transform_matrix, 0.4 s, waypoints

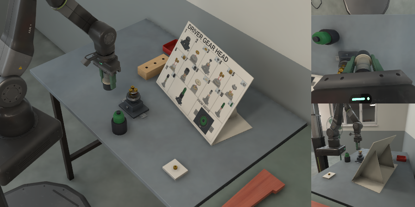R 408 -156 898, 1 -1 -100, 19 98 -1, 46. Base. Camera -607 -1080 2022, 61 42 -67, 57 -82 0
matrix: -0.982 0.187 0.010 0.408 0.186 0.982 -0.008 -0.156 -0.011 -0.006 -1.000 0.898; gripper: 0.046
base: 0.000 0.000 0.000

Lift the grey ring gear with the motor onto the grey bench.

matrix: -0.956 0.293 0.009 0.395 0.293 0.956 -0.001 -0.122 -0.009 0.002 -1.000 0.824; gripper: 0.036
